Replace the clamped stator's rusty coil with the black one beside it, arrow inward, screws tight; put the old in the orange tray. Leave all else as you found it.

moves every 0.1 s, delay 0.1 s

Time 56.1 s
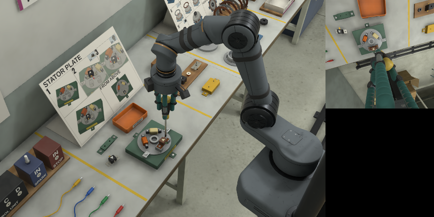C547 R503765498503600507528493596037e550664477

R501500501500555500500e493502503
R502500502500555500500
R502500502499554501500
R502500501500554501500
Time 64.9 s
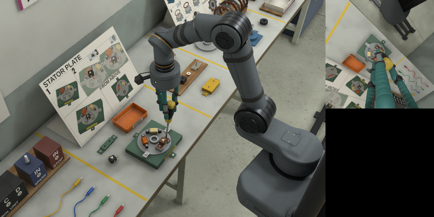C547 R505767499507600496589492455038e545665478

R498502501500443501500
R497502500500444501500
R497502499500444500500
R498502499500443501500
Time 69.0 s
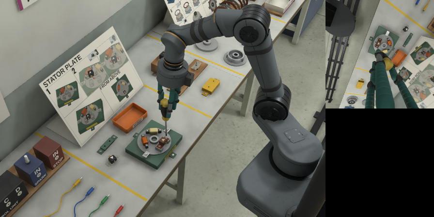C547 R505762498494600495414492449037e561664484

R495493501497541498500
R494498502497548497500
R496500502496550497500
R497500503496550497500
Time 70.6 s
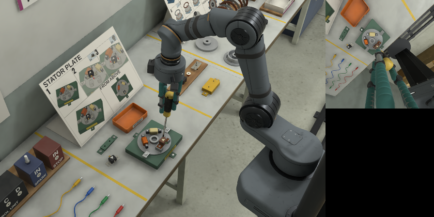C547 R504760498496600493576507564037e555663478

R501499494498550496500
R501500493498551497500
R500500493498551497500
R499499492497551496500
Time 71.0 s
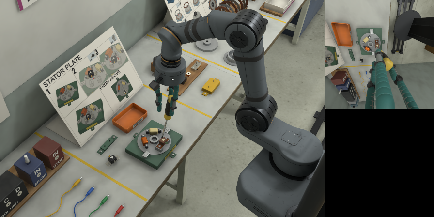C547 R505760495496600493600503494037e554662474

R498499492497550496500
R496500493498550496500
R496500493498551496500
R495499493498551496500
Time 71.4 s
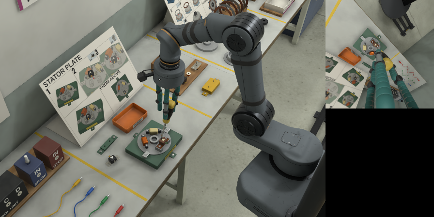C547 R503760492497600492568496427037e551662470

R494499494498550495500
R494499494498549495500e492501495
R494500495498547496500e494501496
R494500497499542497500
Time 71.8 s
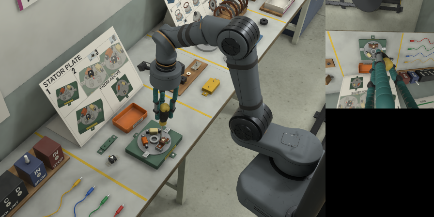C547 R501760489498600492501492400037e548662467

R496504498499528498500
R498507499500514499500
R499505500500505499500
R500501500
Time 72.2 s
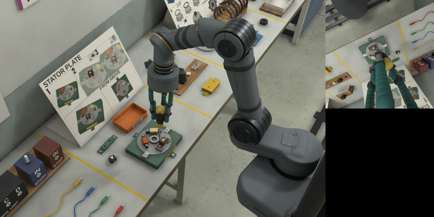C547 R500762489498600492473492404037e546663467

R500500500500500500500
hold
hold
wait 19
R500500499500508500500
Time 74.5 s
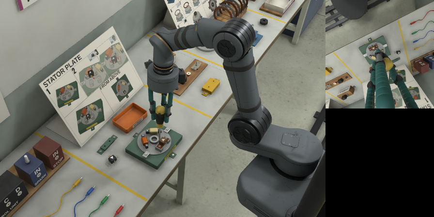C547 R500762489498600492473492404037e546663467

R500502499500517500500
R500507499500525500500
R500511499500530500500
R500512499500522500500
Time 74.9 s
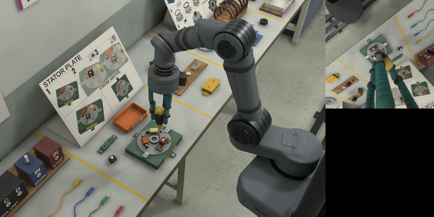C547 R500764489496600493447492415037e545663465

R500509500500511500500
R500506500500504500500
R500504500500497500500
R500502501500477500500
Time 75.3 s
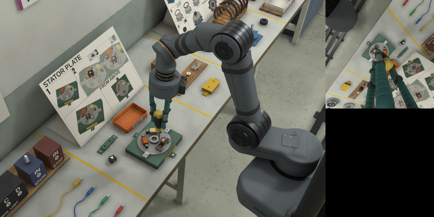C547 R499768488495600493435492425037e544663465

R500501502500456500500
R500502503500446500500
R500502503500444501500
R499502502501444501500
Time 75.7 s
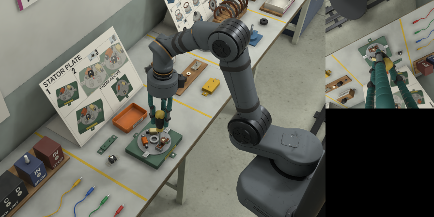C547 R499768489500600491492491401038e542665470

R498502501501443500500
R497502501501443500500
R498502501500444501500
R498502501500444501500
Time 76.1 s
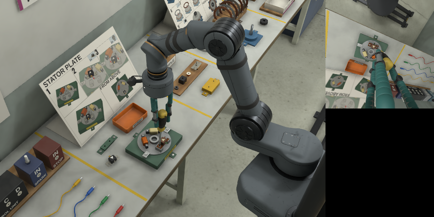C547 R499768490507600494568491428038e540666472

R498502500500443501500
R497502499500443501500
R497502498500444501500
R498502498500444501500
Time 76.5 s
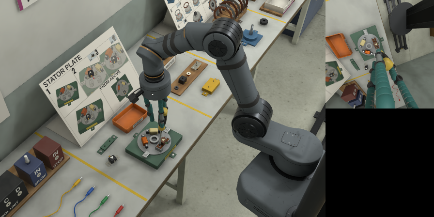C547 R498768490509600500600491502038e539666471

R498502498500444501500
R498502498500444501500
R498502497500443500500
R499502497500443500500
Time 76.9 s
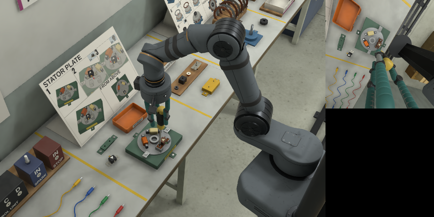C547 R498768489506600507566491575038e542665470

R500502498499444500500
R500501498499444500500
R501501498499443500500
R501501498500443500500
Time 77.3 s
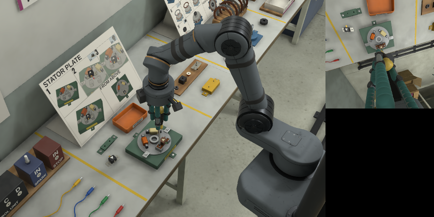C547 R498768488499600508488491599038e548663471

R501501498500444500500
R501501499500444500500
R502501500499444500500
R502501500499445500500
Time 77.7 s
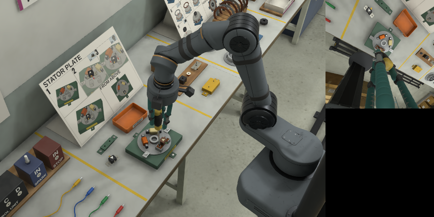C547 R499768488494600505418492557038e553663475

R502501500500445500500
R501501500500445500500
R501501501500448500500
R501501501500467500500
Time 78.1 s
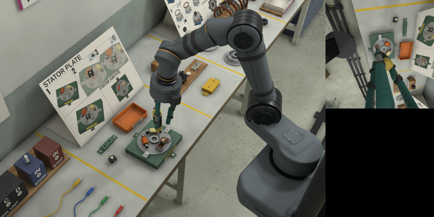C547 R499768488493600498403492479038e554664479

hold
hold
R500501500500500500500
hold
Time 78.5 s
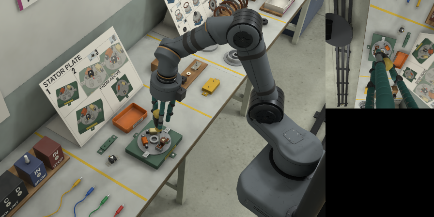C547 R500768488493600497408492461037e554664479

hold
hold
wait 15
R499501500
R499497499
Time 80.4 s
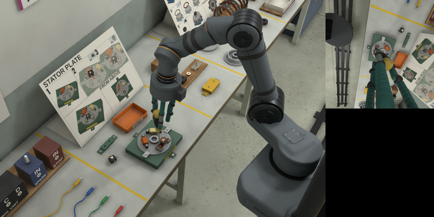C547 R500768488493600497409492460037e554664480

R498494499500504500500
R498494499499523501500
R498497500499544500500
R498499499499553500500
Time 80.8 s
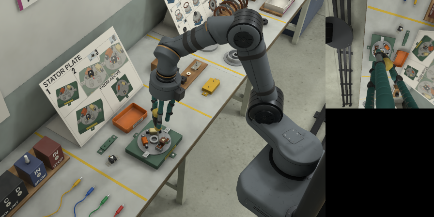C547 R499766488492600498402491483037e555664478

R497500499500555500500
R497500500500555500500
R498500501500555499500
R499500501499555499500
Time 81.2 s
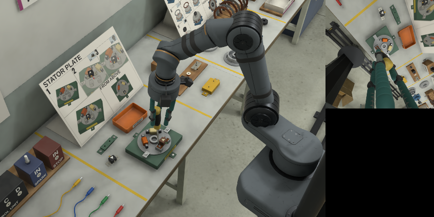C547 R498766488493600505420492560037e552663474

R498500501500555500500
R499500502500555500500
R500500502500555500500
R500500502500555500500
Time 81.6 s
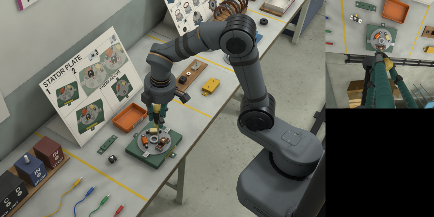C547 R498766489500600507490493599037e547664471

R500500502500555500500
R500500502500555500500
R501500502500554500500
R501500502500554500500
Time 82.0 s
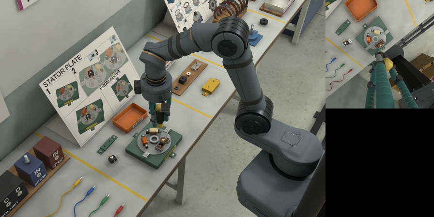C547 R498766489506600505566492574037e542665471

R501500502500555500500
R502500501500555500500
R502500500500555500500
R503500500500555500500
